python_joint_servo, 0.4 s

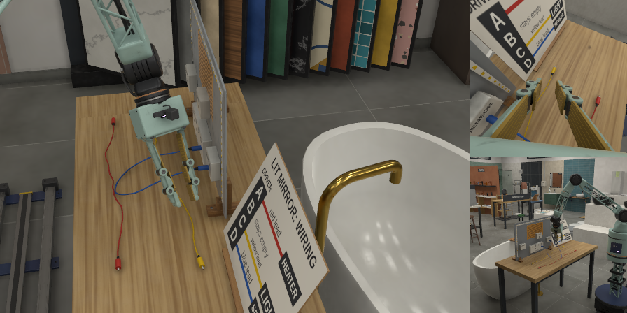R joints 50 51 109 130 -45 153, 323 -633 919, -54 -20 -82, -35 94 0, 36. Torso joints 221. Camera -876 -523 1951, 78 -16 -61, -19 -98 1
arm.servo_j([0.872, 0.891, 1.900, 2.277, -0.790, 2.674])
arm.gripper.move(0.036)
torso.move(0.221)

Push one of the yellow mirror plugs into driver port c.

arm.servo_j([0.970, 0.972, 1.852, 2.344, -0.790, 2.737])
